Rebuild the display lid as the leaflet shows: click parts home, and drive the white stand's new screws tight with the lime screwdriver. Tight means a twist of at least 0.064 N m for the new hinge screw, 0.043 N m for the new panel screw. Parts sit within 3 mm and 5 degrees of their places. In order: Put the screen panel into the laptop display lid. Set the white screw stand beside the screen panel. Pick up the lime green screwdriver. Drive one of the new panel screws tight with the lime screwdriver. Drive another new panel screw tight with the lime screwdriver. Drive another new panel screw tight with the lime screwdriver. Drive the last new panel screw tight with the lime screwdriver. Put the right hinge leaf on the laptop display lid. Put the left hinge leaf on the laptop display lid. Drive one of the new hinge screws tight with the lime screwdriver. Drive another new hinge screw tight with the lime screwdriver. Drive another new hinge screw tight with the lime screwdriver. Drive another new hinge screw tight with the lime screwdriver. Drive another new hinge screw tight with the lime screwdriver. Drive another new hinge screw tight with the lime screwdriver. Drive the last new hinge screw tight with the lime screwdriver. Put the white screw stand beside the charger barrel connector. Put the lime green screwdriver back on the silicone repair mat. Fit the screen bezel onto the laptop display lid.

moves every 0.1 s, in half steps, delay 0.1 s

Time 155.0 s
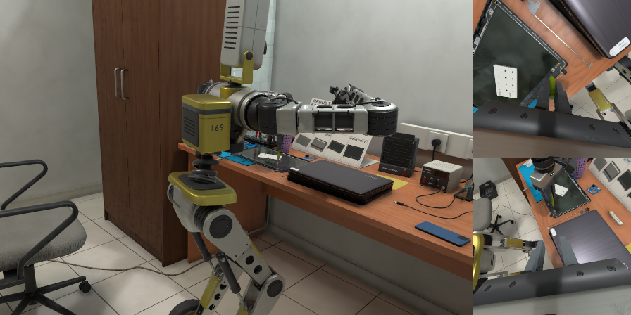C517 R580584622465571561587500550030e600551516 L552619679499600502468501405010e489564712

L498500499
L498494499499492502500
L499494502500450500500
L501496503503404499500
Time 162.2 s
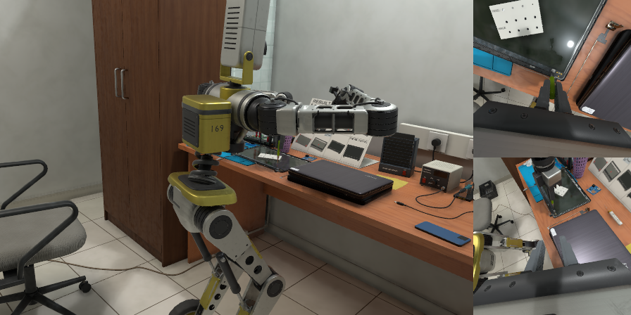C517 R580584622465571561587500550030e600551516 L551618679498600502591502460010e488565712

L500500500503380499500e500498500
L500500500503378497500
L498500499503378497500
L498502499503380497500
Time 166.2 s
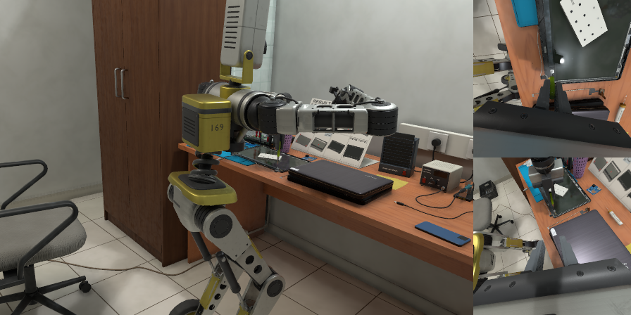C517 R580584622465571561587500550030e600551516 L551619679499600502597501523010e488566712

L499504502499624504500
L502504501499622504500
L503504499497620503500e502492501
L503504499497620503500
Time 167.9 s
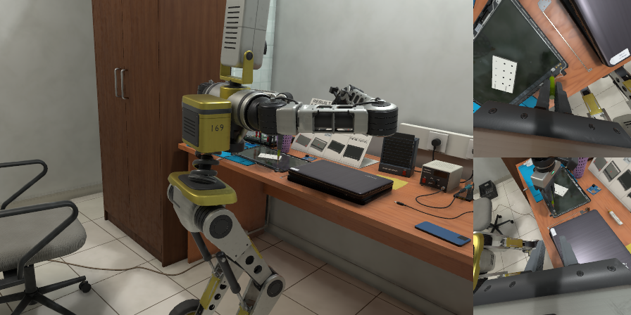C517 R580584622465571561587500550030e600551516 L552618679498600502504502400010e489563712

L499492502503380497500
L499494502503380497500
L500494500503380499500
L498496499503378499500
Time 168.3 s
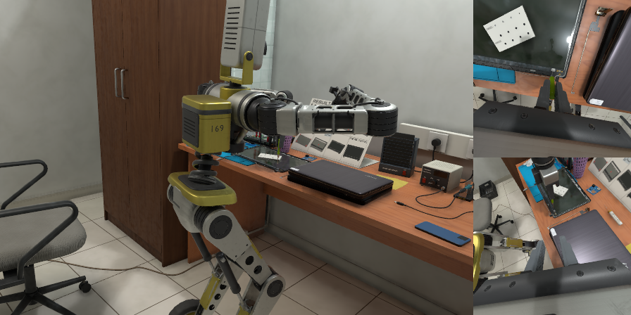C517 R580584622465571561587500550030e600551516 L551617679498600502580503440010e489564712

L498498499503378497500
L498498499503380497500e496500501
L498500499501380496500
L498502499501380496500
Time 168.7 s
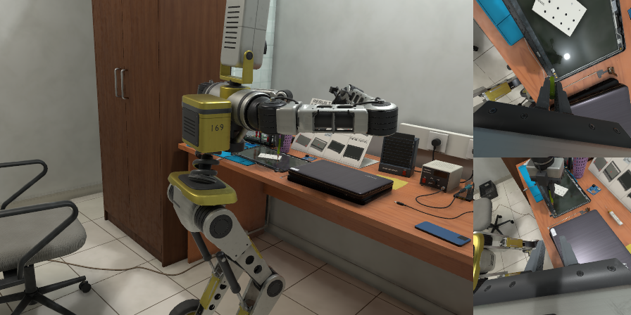C517 R580584622465571561587500550030e600550516 L551616679498600502597501526010e488564712

L498502499503380499500e500502500
L500498500503380499500
L501498498503380499500
L499500497503378497500
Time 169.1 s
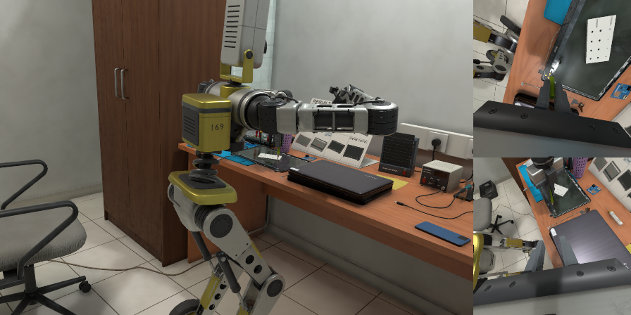C517 R580584622465571561587500550030e600550516 L551616679498600502540499592010e489565712

L499502497503378497500e500502500
L501500498503380499500
L503500499501380498500
L503500499503380499500
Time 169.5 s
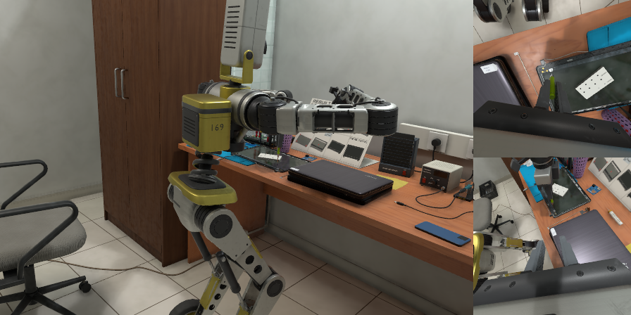C517 R580584622465571561587500550030e600550516 L551616678498600501453498588010e489566712

L500500500503380497500e500500500
L503500499503380497500
L503500499503378499500
L502500501503378499500
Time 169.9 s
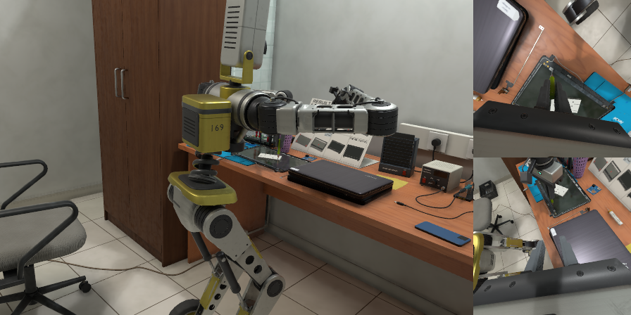C517 R580584622465571561587500550030e600551516 L551616678498600502402498518010e489566712

L502500501503380499500
L502500501503380497500e500500500
L502500501503388497500
L499500502501430498500
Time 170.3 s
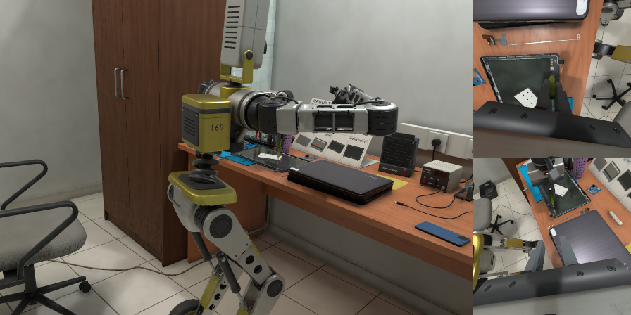C517 R580584622465571561587500550030e600550516 L552616679498600502423500436010e489567712

L500500500500474500500
L500500500
L500500500500500500500
hold
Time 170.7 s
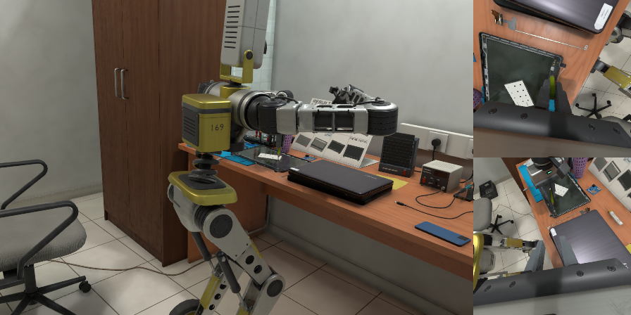C517 R580584622465571561587500550030e600550516 L552616679498600502431500427010e489567712

hold
hold
L498506499500502500500
L498514499500504500500
L498514499
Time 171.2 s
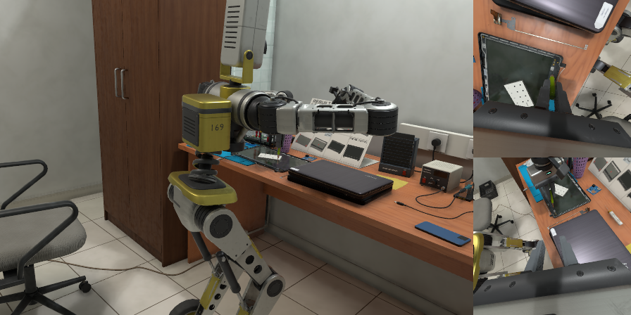C517 R580584622465571561587500550030e600550516 L551618679498600502430500428010e489568712

L500510500
L500508500
L500506500
L500504500
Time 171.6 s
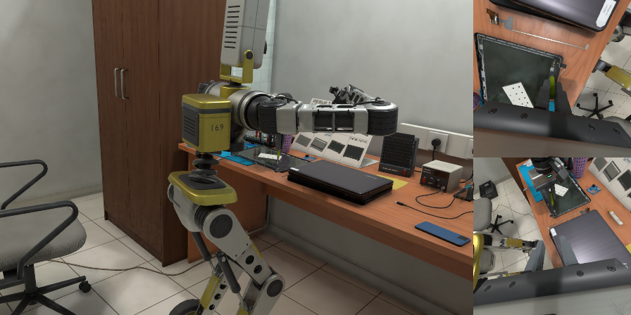C517 R580584622465571561587500550030e600550516 L551619679498600502430500429010e489568712

L500506500500508500500
L500506500497550501500
L498506499497596501500
L498506499497616503500
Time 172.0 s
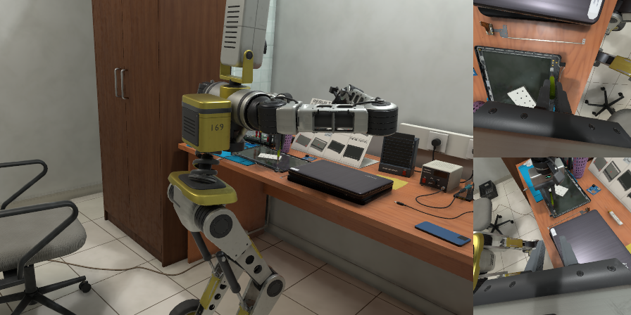C517 R580584622465571561587500550030e600550516 L551619678498600502409499458010e489568712

L498506499499620504500e499494502
L498506499497622503500
L496506501497622501500
L497506501497620501500
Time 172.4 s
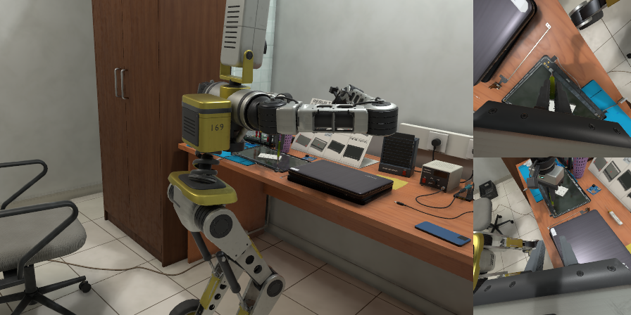C517 R580584622465571561587500550030e600550516 L551619678499600502416498555010e489567712

L497506501497620503500
L497506501499620504500e499490502
L497506501497622501500
L497506501497622503500
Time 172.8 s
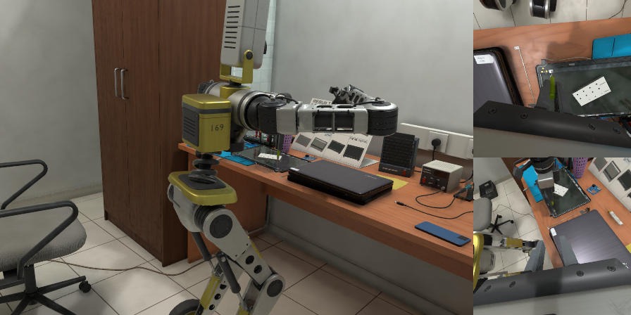C517 R580584622465571561587500550030e600551516 L551619678499600502480498598010e488566712

L499506502497620503500
L499506502497620503500
L501504503497620501500
L501504503497620501500
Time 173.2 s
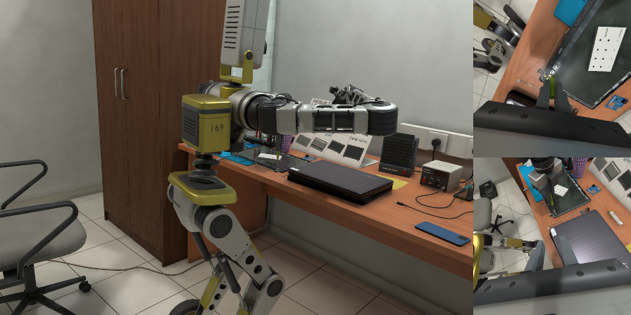C517 R580584622465571561587500550030e600551516 L551619679498600502564500577010e488565712

L501504503497622501500e500494500
L501504503497622501500
L501504503499620502500
L501504503499620502500
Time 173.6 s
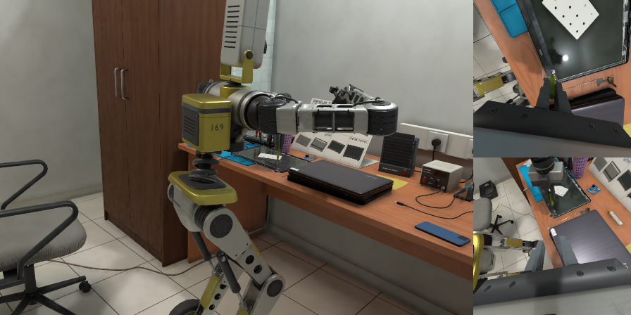C517 R580584622465571561587500550030e600550516 L551619679498600502600502498010e488564712

L502504501499620504500
L502504501497620503500e502494501
L502504501497622503500
L502504501497622501500
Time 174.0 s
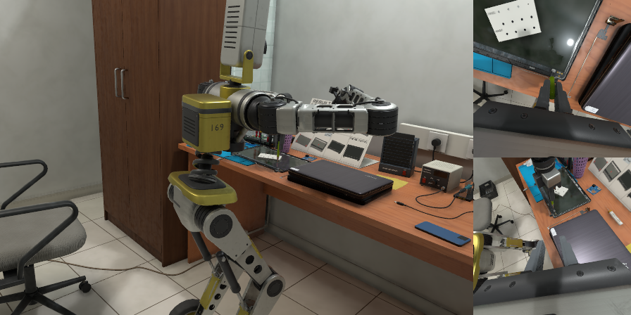C517 R580584622465571561587500550030e600551516 L551619679498600501560502420010e489563712

L501504498497620501500
L501504498497620501500
L501504498497612501500e504490499
L501504498499572502500
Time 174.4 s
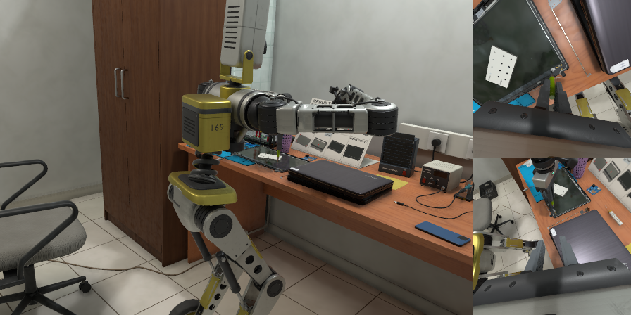C517 R580584622465571561587500550030e600551516 L551620679498600502477501403010e489562712

hold
L500504500500504500500
hold
hold
L502500501
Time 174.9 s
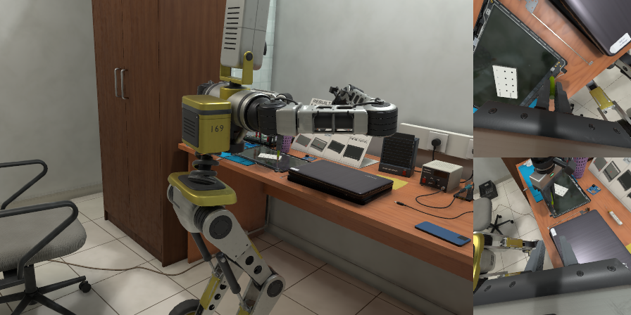C517 R580584622465571561587500550030e600551516 L551620679498600502466501406010e489562712

L502494501500490500500
L502494501501450498500
L499496502501406496500
L499498502503384497500
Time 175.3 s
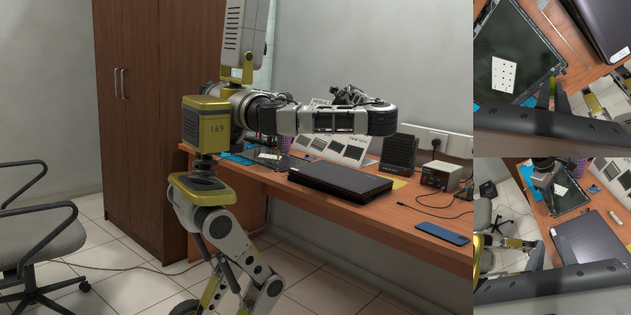C517 R580584622465571561587500550030e600551516 L551619679498600502501502400010e489562712

L499498502503380499500
L500500500503378499500
L497500501501378496500
L497500501503380497500
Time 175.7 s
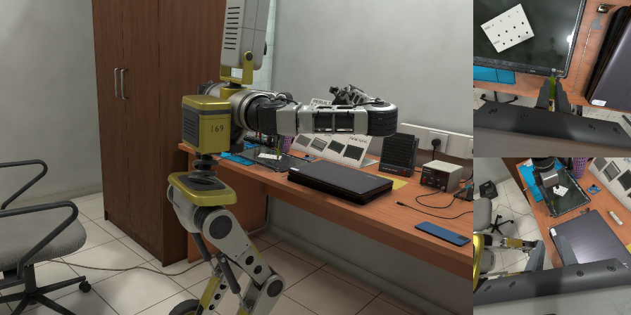C517 R580584622465571561587500550030e600551516 L551619679498600502579503439010e488563712

L498500499503380499500e497496501
L500500500503380499500
L500500500503380497500
L498502499501380496500
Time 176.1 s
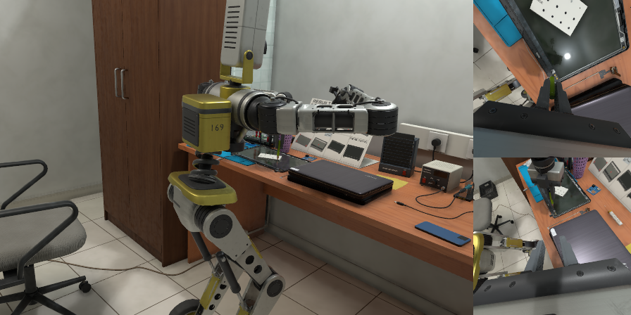C517 R580584622465571561587500550030e600551516 L551619679498600502597502524010e488563712

L498502499501388496500
L498504499501428498500
L498508499
L500506500500496500500
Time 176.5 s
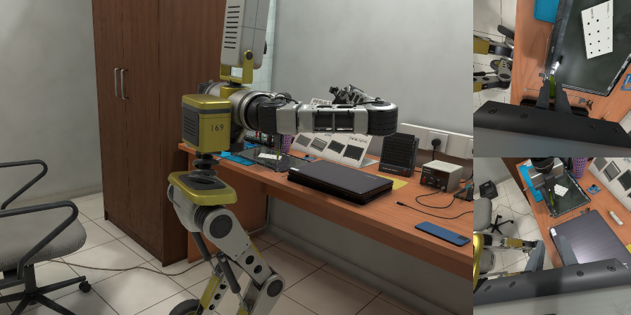C517 R580584622465571561587500550030e600551516 L551619679498600502571500571010e488565712

L500504500500508500500
L502504501499550502500
L502504501499596502500
L502504501499618504500e502494501
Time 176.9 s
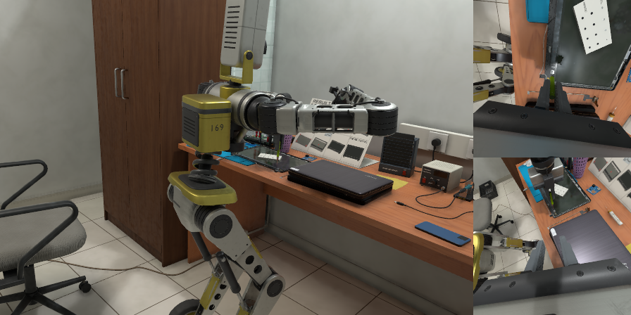C517 R580584622465571561587500550030e600551516 L551619679498600502595501531010e488565712

L500504500497622503500
L502504501497622503500
L502504501497622501500
L502504501497622501500
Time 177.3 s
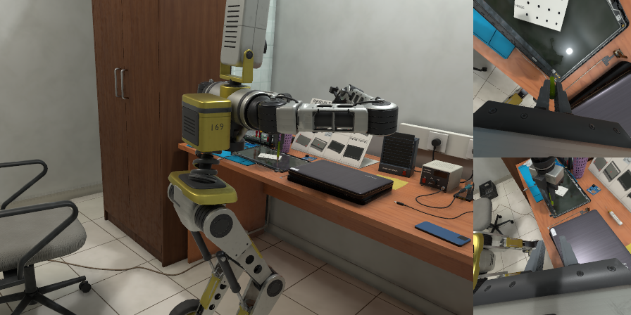C517 R580584622465571561587500550030e600550516 L551619679498600502589502455010e488564712

L502504501497622501500e502490501
L502504501497620503500
L501504498497620503500
L501504498497622501500
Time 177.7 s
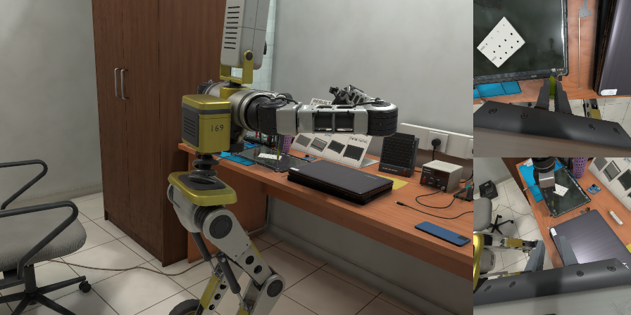C517 R580584622465571561587500550030e600551516 L551619679498600501520502402010e489562712

L501504498497614501500
L501504498499570502500
L500504500500526500500
hold
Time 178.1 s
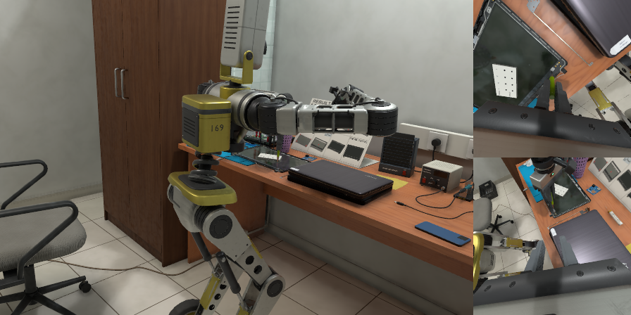C517 R580584622465571561587500550030e600551516 L551620679498600502466501406010e489562712

hold
hold
L500498500
L502488501500496500500
L501474503500482500500
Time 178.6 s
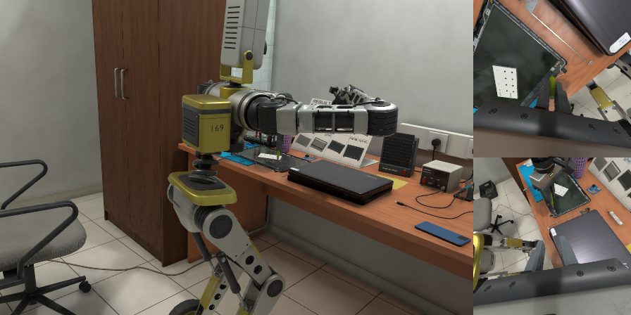C517 R580584622465571561587500550030e600551516 L551619679498600502466501406010e489562712

L502466507501466498500
L502470513501440498500
L501478520503416499500
L501490522503400499500e493488502
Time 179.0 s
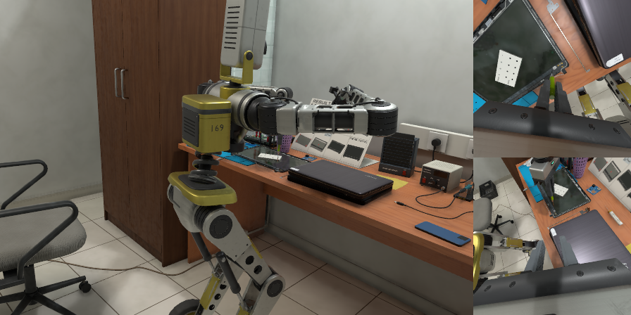C517 R580584622465571561587500550030e600551516 L552612681498600502508502400010e488560713

L500496523503392499500
L500498523501388498500
L502500524501388496500
L500500523503388499500
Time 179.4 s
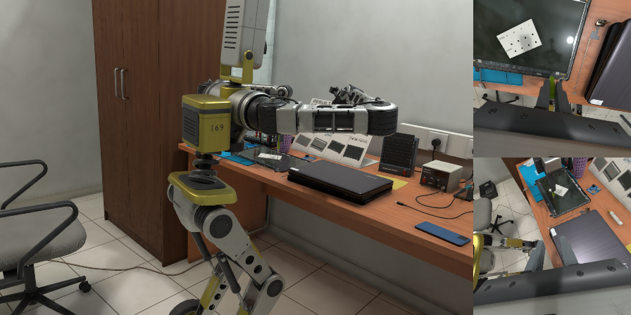C517 R580584622465571561587500550030e600551516 L552612687498600501579502438010e486559713

L500498523503388499500
L502498524503388499500
L502500524503388497500e496496501
L500500523503386497500e491496501
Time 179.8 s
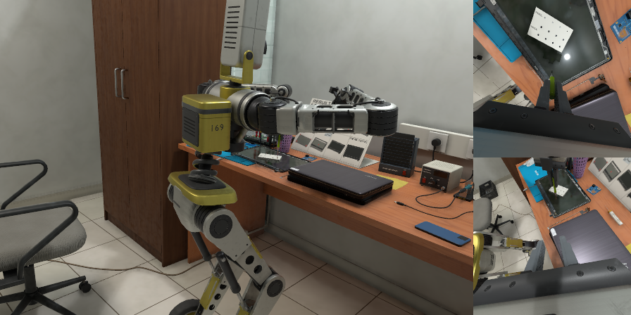C517 R580584622465571561587500550030e600551516 L552612692498600502598502517010e485560713

L500498523503388499500e493494502
L501498526503388499500
L502498524503388497500
L500498523503388497500
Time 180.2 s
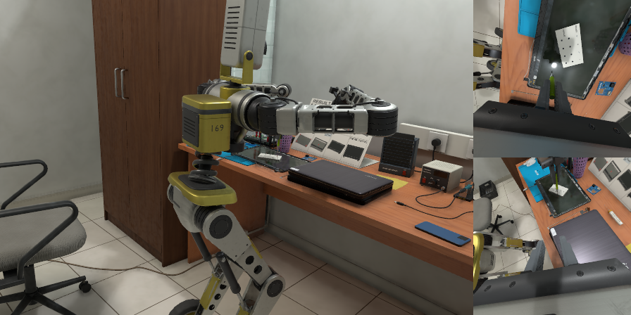C517 R580584622465571561587500550030e600551516 L552611697498600502553499585010e483559713

L500500523503388499500
L502500524503388499500
L502498524503388497500
L500498523503388497500
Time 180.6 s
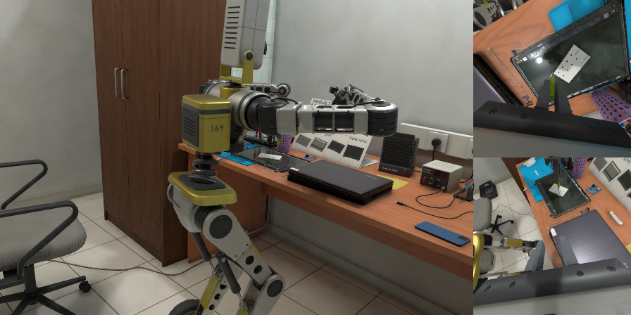C517 R580584622465571561587500550030e600551516 L552611702498600502472498596010e482560713

L500500523503388499500e497492501
L502500524503388499500e498496499
L502498524503386497500e500500500
L500498523503388499500e500502500
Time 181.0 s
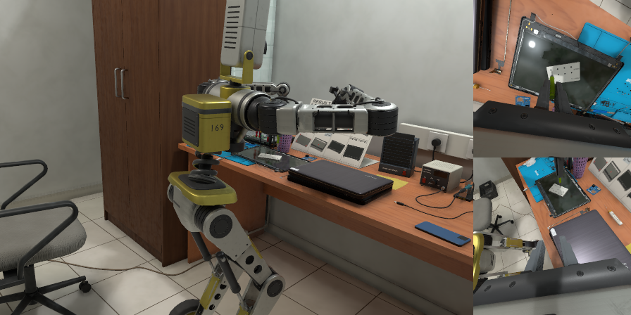C517 R580584622465571561587500550030e600550516 L553611707498600502410497543010e482559713

L502498524503388499500e496498501
L502498524503388497500
L500500523503388497500
L500500523503388499500
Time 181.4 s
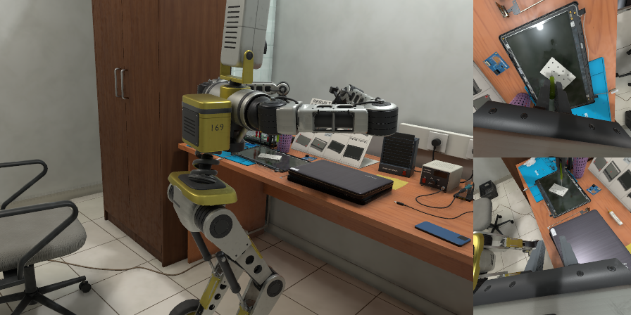C517 R580584622465571561587500550030e600550516 L553611713498600502408499462010e482559713

L502498524501388498500
L503498522503396499500
L501500520503410499500
L500500513503436499500
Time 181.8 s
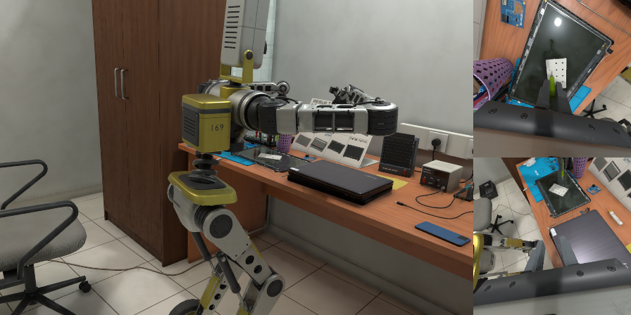C517 R580584622465571561587500550030e600550516 L553610717498600502460501408010e482560713

L499500508501460498500
L501498504500480500500
hold
L501500498
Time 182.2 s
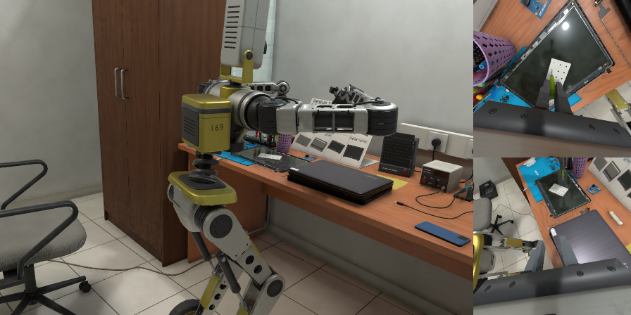C517 R580584622465571561587500550030e600550516 L553610719498600502478501402010e482560713

hold
hold
hold
L494510500
L489520502
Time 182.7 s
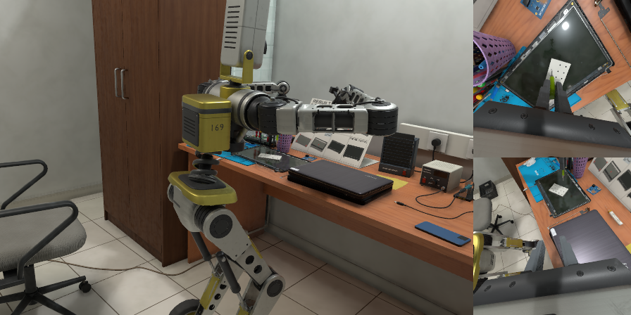C517 R580584622465571561587500550030e600550516 L553611718498600502478501402010e482560713

L491524501
L497522501
L500516500
L500512500
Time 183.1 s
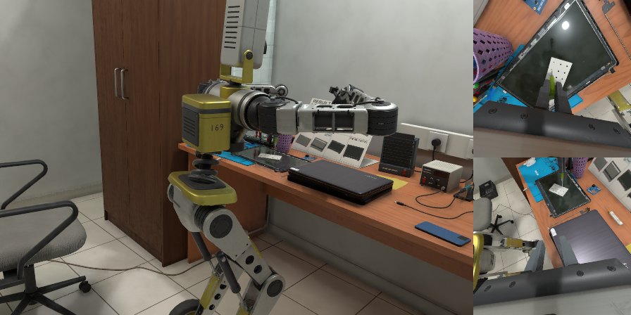C517 R580584622465571561587500550030e600550516 L551616719498600502478501402010e481562713

L500508500e496492501
Le500492500
L500500500
L500496500
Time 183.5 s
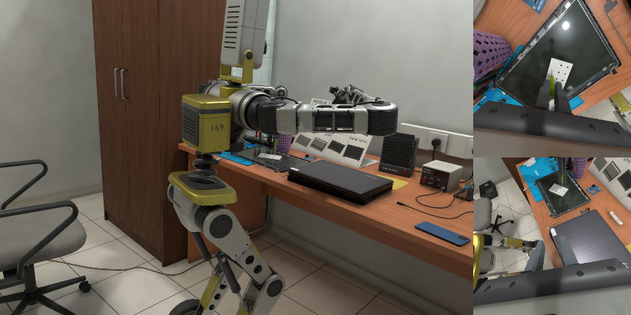C517 R580584622465571561587500550030e600550516 L552616719498600502478501402010e481561713

L500494500
L500494500
hold
L499498502
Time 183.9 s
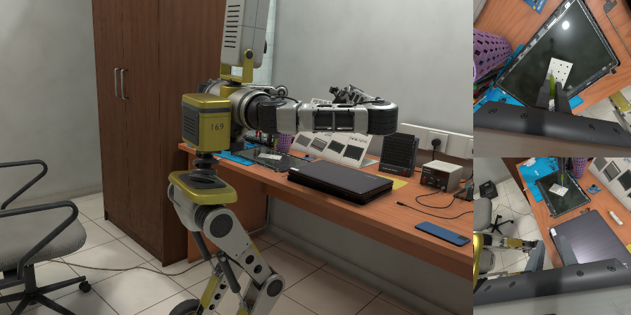C517 R580584622465571561587500550030e600550516 L551616719498600502478501402010e481561713

L502500507
L503500514
L506500519
L506502519
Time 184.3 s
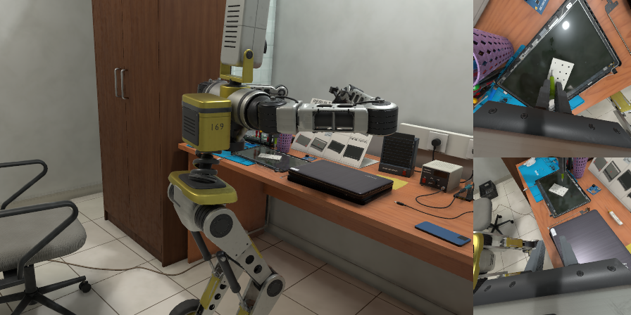C517 R580584622465571561587500550030e600550516 L552615721498600502478501402010e482561713

L504510512
L501516504
L499512502
hold
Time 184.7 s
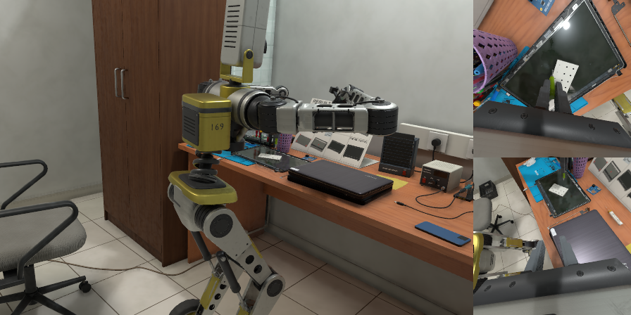C517 R580584622465571561587500550030e600550516 L553618723498600502478501402010e482561713

hold
hold
hold
L507500498
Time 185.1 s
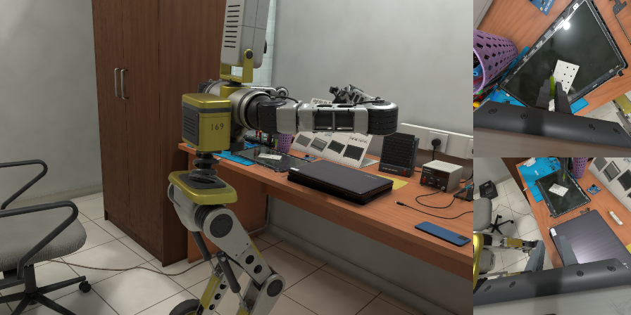C517 R580584622465571561587500550030e600550516 L553618723498600502478501402010e482561713

L518502496500502500500
L534502493500504500500
L544502490500504500500
L552502487501504498500
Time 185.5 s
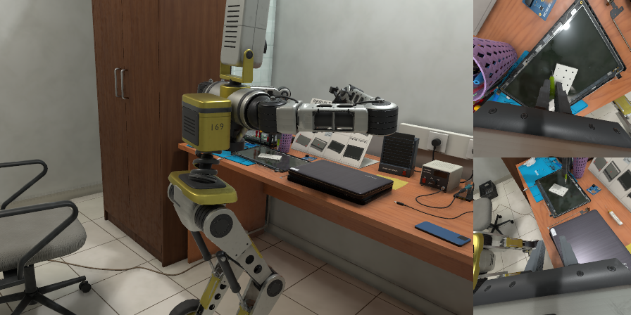C517 R580584622465571561587500550030e600550516 L558618722498600502476501403010e489562712

L552502485
L550502480
L547502475500498500500
L546502474
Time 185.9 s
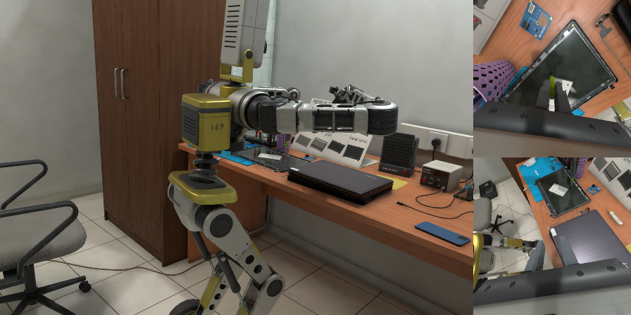C517 R580584622465571561587500550030e600550516 L569618718498600502475501403010e499562709

L546500474500498500500
L546500472
L546500472501496498500
L546502472
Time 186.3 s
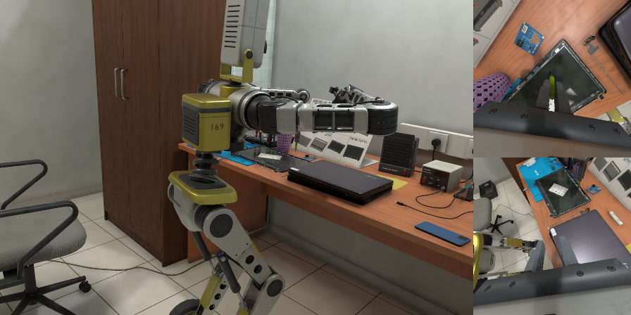C517 R580584622465571561587500550030e600550516 L578618712498600501477501403010e509563705

L543502475500498500500
L533502480500498500500
L519500488
L508500495
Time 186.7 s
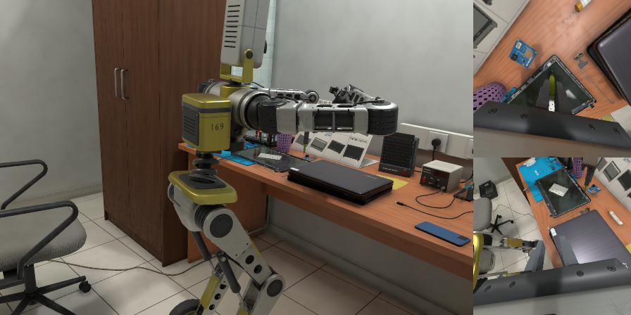C517 R580584622465571561587500550030e600550516 L586619707498600502479501402010e516563701

hold
hold
hold
hold
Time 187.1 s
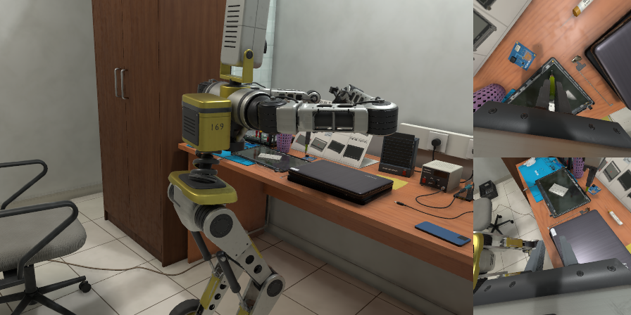C517 R580584622465571561587500550030e600550516 L587619707498600502479501402010e516563701

hold
L504500508
L508498513
L509498516
